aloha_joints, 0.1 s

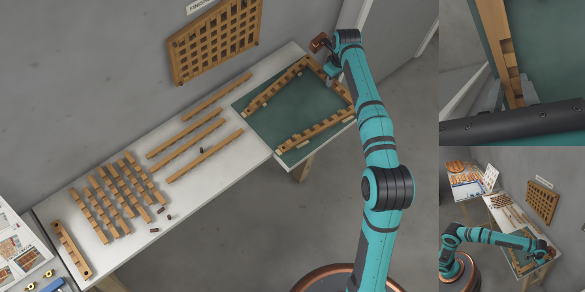R joints 42 25 75 0 80 -35, 684 -563 27, 0 0 -100, 13 99 0, 30. Camera 268 433 1419, 33 -32 -89, -70 -71 -1
[0.736, 0.430, 1.308, 0.002, 1.403, -0.610, 0.27]

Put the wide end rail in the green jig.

[0.737, 0.427, 1.314, 0.003, 1.392, -0.615, 0.00]
